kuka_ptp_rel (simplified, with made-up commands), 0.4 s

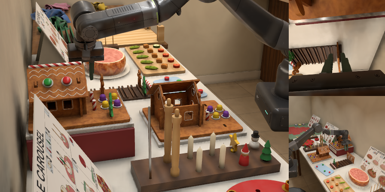R joints -16 66 33 -17 81 -87, 792 79 127, 8 -28 -96, 96 28 -1, 20. Torso joints 435. Base. Camera 562 1266 580, 3 -91 -40, -100 -3 0

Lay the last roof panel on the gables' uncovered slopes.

PTP_REL {A1 0.77, A2 1.98, A3 1.42, A4 -0.31, A5 -3.98, A6 -0.08}
